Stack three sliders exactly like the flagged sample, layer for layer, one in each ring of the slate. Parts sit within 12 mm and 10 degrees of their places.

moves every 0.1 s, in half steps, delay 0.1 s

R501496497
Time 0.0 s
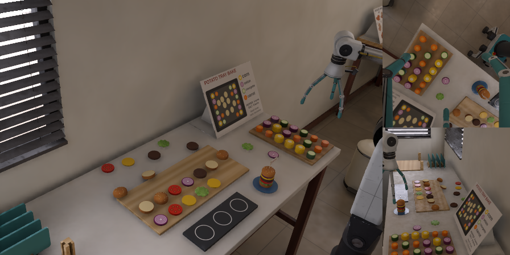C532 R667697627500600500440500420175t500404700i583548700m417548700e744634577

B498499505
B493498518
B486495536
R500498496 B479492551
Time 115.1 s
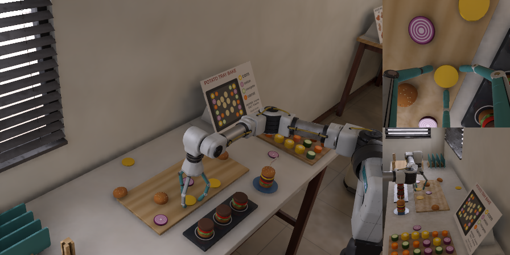C532 R523769543500600500559500419068t500459699i535520699m465520699e601700592

Rt500508500i493496500m507496500
Rt500512500i490494500m510494500
Rt500505500i490494500
Rt500503500i497498500m503498500
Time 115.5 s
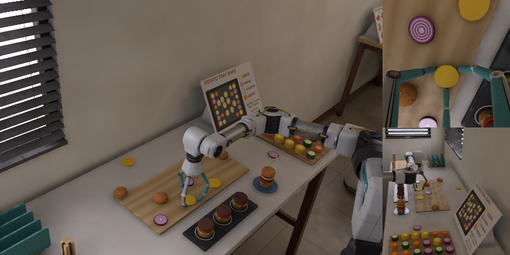C532 R523768543500600500558500419056t500466699i531518699m470517699e601700591

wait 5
R504502498
R504496498
R504486498
R504468498
R501450497
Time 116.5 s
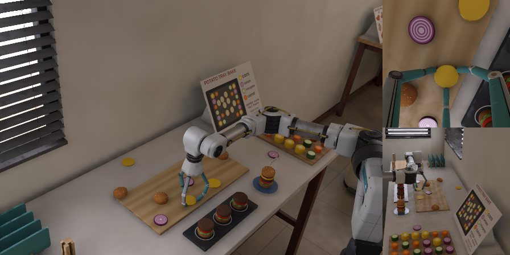C532 R523768543500600500559500419054t500468700i530517699m471517699e601700592

R501454497
hold
hold
hold
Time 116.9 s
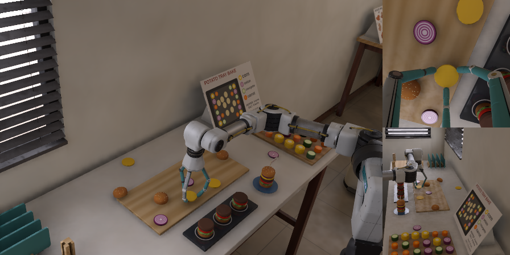C532 R523762543500600500558500419054t500468700i530517699m471517699e601697592

hold
hold
R515478490e503486505
R532460479e506478511
R562448459e511476521
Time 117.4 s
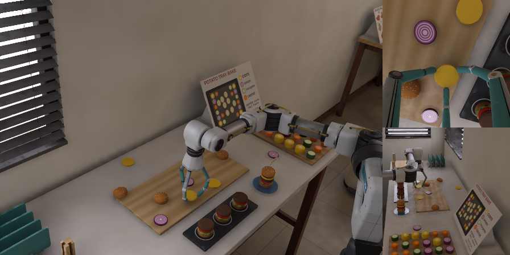C532 R523762542500600500558500419054t500468700i530517699m471517699e601697592

R589452441e516482526
R607460429
R616470424
R616482424
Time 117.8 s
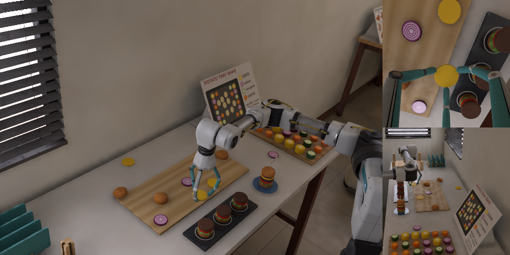C532 R534754535499600500558500419054t500468700i530517699m471517699e603693596

R606494431
R582512446
R555524463i498499500
R530526480t500501500i499500500m501500500
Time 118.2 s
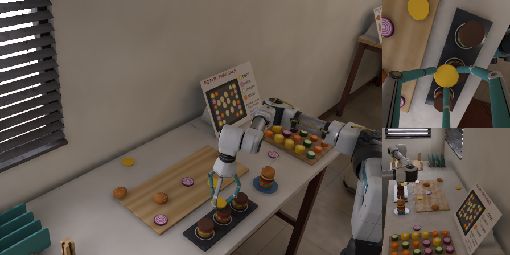C532 R551753524499600500558501419054t500468700i530517699m471517699e604694598

R513520491t500499500i501500500m499500500
Rt500498500i501501500m499501500
R503504496500502500500t500498500i502501500m498501500
Rt500497500i503501500m497501500
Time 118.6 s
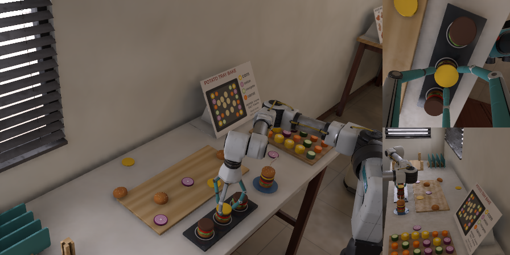C532 R554756522500600500559500419056t500467700i530517699m470517699e605696598

Rt500494500i505503500m495503500
Ri503502500m496502500
hold
hold
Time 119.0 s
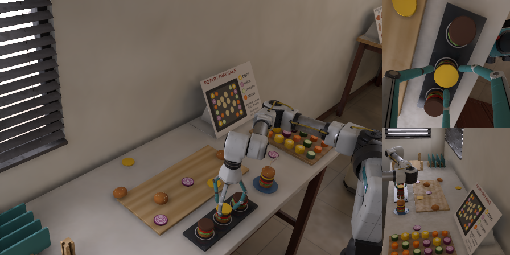C532 R555757522500600500558500418066t500461700i535520699m466520699e605696598

hold
R495478507t500503500i497498500m503498500
R486460521t500508499i491495499m509495499
R467454549t500503500i497498500m503498500
R451466575t500498500i502501500m498501500
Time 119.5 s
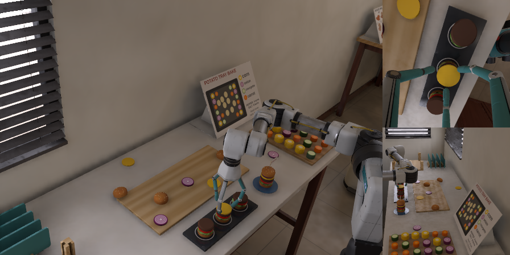C532 R553754524500600500558500418055t500466699i529517699m471517699e605695598

R435486597e521488527
R429502607m497502500e521496527
R426514610t500499500e518502522
R426522610e513508516
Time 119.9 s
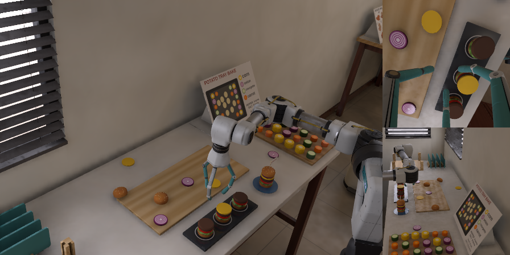C532 R543751538500600500558500418063t500462699i532519699m467519699e608693602

R426526610e510510511
R427528607
R430528604
R435528597
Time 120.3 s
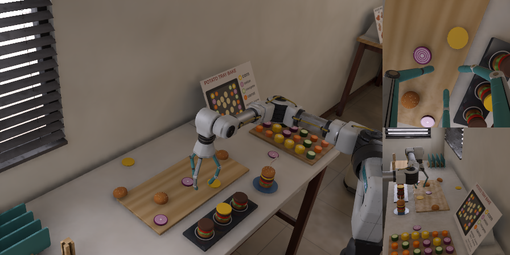C532 R531756556500600499558499418063t500462699i533519699m467519699e609694604

R445528580
R458526562
R476520537
R490510519
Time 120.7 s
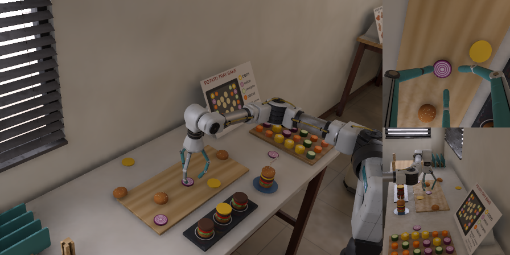C532 R523760569500600499558499418063t500462699i533519699m467519699e609696603

hold
R500498500
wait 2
R501518497
R501536497
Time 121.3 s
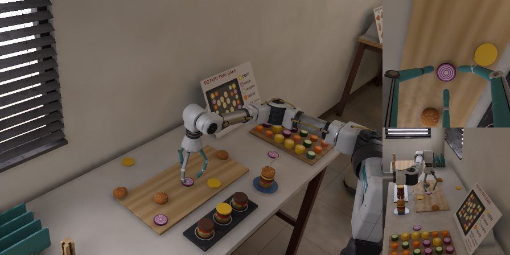C532 R522761571500600500558500418063t500462699i533519699m467519699e608696602

R501546497
R501538497t500503500i498499500m502499500
Rt500508500i493496500m507496500
Rt500511500i491495500m510494500
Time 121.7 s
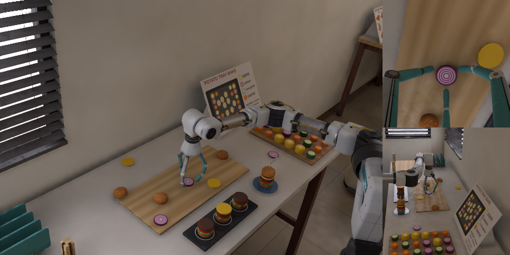C532 R522768571500600500558500418062t500462699i532519699m467519699e609699602

Rt500503499i495497499m505497499
Rt500502499i496498499m504498499
hold
R501498497t500503500i496498500
R501492497
R501482497
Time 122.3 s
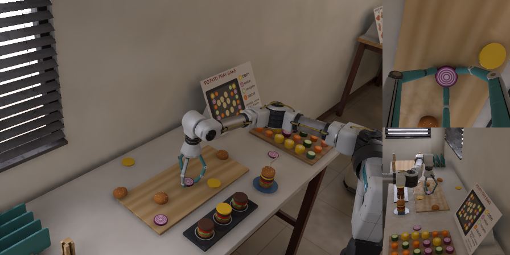C532 R522769571500600500558500418049t500470699i527515699m473516699e609700602

R501464497e498480501
R503450496
R504456498
hold
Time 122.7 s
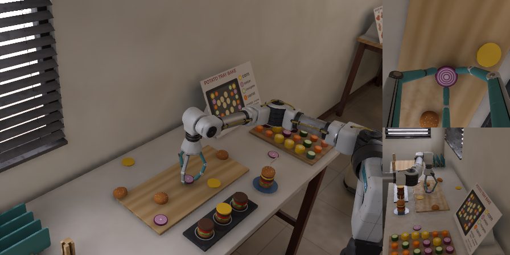C532 R522764570500600500558500418048t500470699i527515699m473516699e608698602

hold
hold
hold
R512486480
R527476461
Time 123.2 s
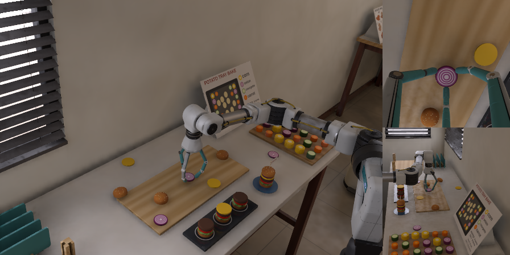C532 R522762571500600500558500418048t500470699i527515699m473516699e608696603

R546468431
R560466411
R570468396
R575468389e500490500
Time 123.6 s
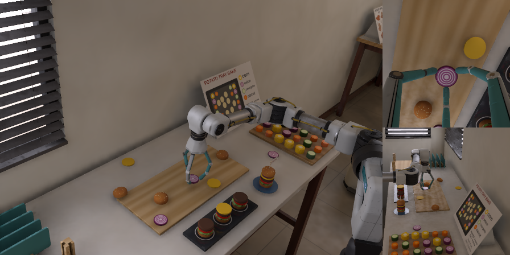C532 R527758562499600500558500418048t500470699i527515699m473516699e609695604

R579468387e495488496
R579470387e490488489
R579474387e485492483
R576478386e482494478
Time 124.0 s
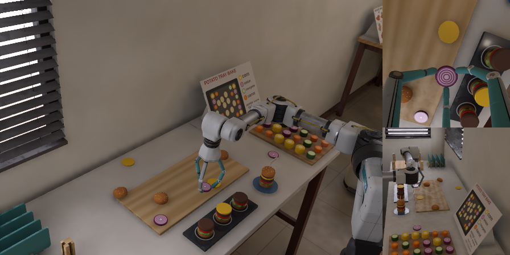C532 R539753545499600500558501418048t500470699i527515699m473516699e609694603

R573486393
R567496402
R553512425
R537522449t500501500i497498499m502498500
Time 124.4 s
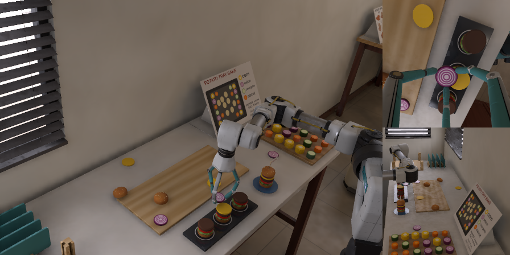C532 R550751528499600500558501418048t500470699i527515699m473516699e606693600

R521524471i499499500m501499500
R511518486t500499500i501500500m500501500
Rt500499500i501501500m499501500
Rt500498500i502501500m498501500
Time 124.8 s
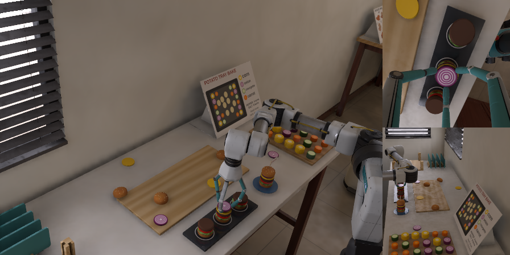C532 R555755522500600500558500418049t500469699i527515699m473516699e605695598

Rt500497500i502502500m497501500
Rt500494500i505503500m495503500
hold
hold
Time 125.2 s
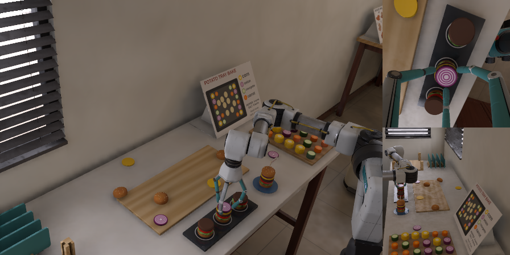C532 R555755522500600500558500418057t500465699i530517699m469517699e605695598

Rt500499500
Rt500499500
R500494500t500497500i502501500m498501500
R500472504
R498450517
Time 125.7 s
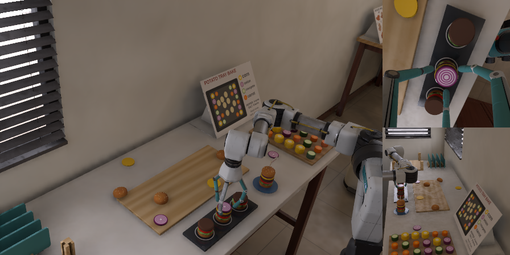C532 R555755522500600500558500418065t500460699i534519699m466519699e605695598

R495446552
R492460590
R490488620
R488512633e564506571
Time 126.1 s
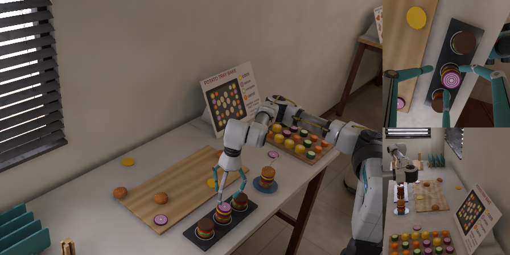C532 R554748531500600500558500418067t500460699i534520699m465520699e607692602

R487532635
R488544634
R488548630
R489548623
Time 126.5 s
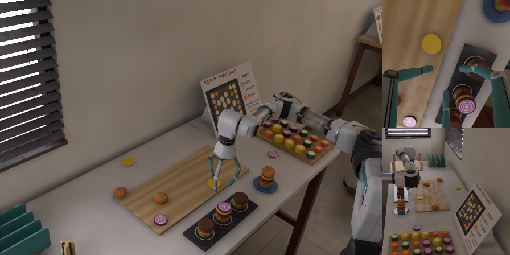C532 R551753552500600499558500418067t500460699i534520699m465520699e618694612

R491544604
R494540580
R496526549
hold
